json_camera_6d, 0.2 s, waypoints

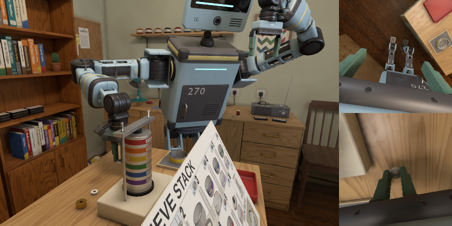R -183 167 752, -2 97 26, -95 -10 28, 20. L 389 -245 846, -2 97 25, -95 6 -29, 110. Base. Camera 421, 2 -97 -25
{"right": {"position": [-0.183, 0.167, 0.752], "rotation": [-0.300, 0.238, -0.924, -0.954, -0.098, 0.284], "gripper": 0.020}, "left": {"position": [0.389, -0.245, 0.846], "rotation": [0.298, 0.242, -0.923, -0.954, 0.058, -0.293], "gripper": 0.110}, "base": [0.000, 0.000, 0.000]}

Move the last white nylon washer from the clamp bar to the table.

{"right": {"position": [-0.193, 0.195, 0.764], "rotation": [-0.310, 0.233, -0.922, -0.950, -0.098, 0.295], "gripper": 0.010}, "left": {"position": [0.390, -0.246, 0.846], "rotation": [0.297, 0.242, -0.924, -0.955, 0.058, -0.292], "gripper": 0.110}, "base": [0.000, 0.000, 0.000]}
